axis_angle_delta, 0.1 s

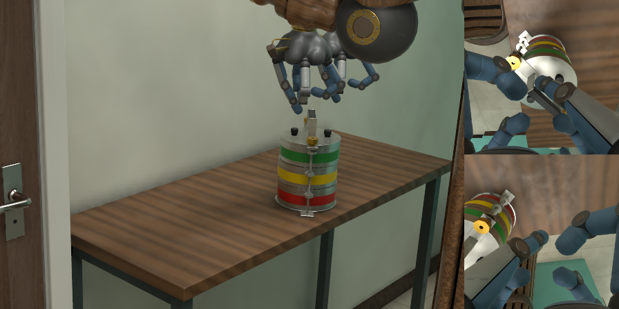R 503 -359 235, 1 0 -100, -82 -57 0, 14, tips 0 0 179, 34 0 132, 0 34 132, -35 0 132. L 464 -127 256, 0 0 -100, 76 65 0, 15, tips 0 0 179, 34 0 132, 0 -35 133, -35 0 132. Camera -506 1327 711, 59 -74 -32, -77 -63 4

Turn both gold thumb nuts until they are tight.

right position: 0.9 0.6 0.1; rotation: 0.15 -0.04 -0.99 0.2; index: 0.0 0.0 0.0; middle: 0.0 0.0 0.1; ring: 0.0 0.0 0.0
left position: -0.5 0.0 0.1; rotation: -0.01 0.00 1.00 19.0; gripper: 1.5; thumb: 0.0 0.1 0.0; index: 0.0 0.1 0.0; middle: 0.0 0.0 0.0; ring: 0.0 0.0 0.0
